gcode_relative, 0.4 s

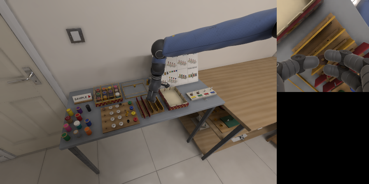R 695 -61 75, 0 1 -100, -92 39 1, 8, tips 0 -19 160, 15 12 161, -15 12 161. Base. Head 4 43. Camera 140 2 659, 72 6 -69, 7 -100 0

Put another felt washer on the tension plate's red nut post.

G91 G1 X32.1 Y-86.8 Z-0.7 A0.0 B0.0 C0.0 S0.0
